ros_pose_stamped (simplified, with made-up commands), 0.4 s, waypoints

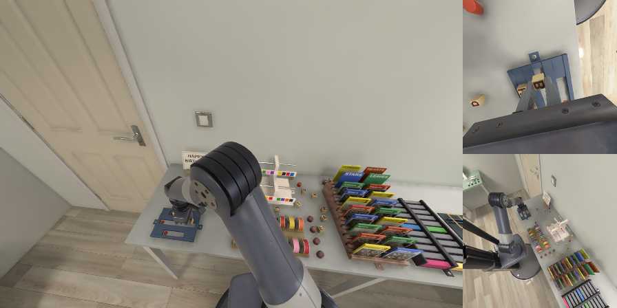R 334 380 68, 0 -1 -100, -100 1 0, 21. Base. Camera 25 163 730, 76 7 -65, 10 -100 0
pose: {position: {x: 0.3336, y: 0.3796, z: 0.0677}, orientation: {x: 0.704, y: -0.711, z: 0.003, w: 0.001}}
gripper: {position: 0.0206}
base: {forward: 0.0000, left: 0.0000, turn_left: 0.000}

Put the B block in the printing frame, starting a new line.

pose: {position: {x: 0.3342, y: 0.3805, z: 0.0542}, orientation: {x: 0.704, y: -0.710, z: 0.004, w: 0.001}}
gripper: {position: 0.0000}
